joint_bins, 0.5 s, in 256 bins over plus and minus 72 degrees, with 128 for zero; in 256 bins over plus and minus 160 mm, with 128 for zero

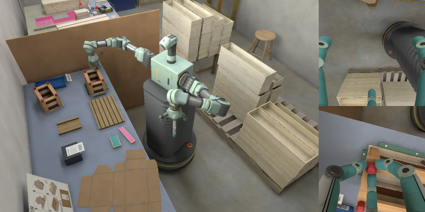R joints 104 97 -95 83 -145 132 63, 260 -687 147, -13 -3 -99, 59 80 -11, 18, tips 0 -19 148, 16 6 147, -14 8 145. L joints 128 65 -98 111 -118 138 -79, 381 353 320, 0 0 -100, 24 -97 0, 142, tips 0 82 147, 71 -41 147, -71 -41 147. Torso joints 307. Base. Camera 1112 952 1444, -50 -49 -72, -70 71 0

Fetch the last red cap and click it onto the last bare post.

128 128 127 128 129 127 129 28 128 128 128 128 128 128 128 128 128 128 128 128 128 128 128 128 255 128 128 128 128 128 128 128 128 128 128 128 128 128
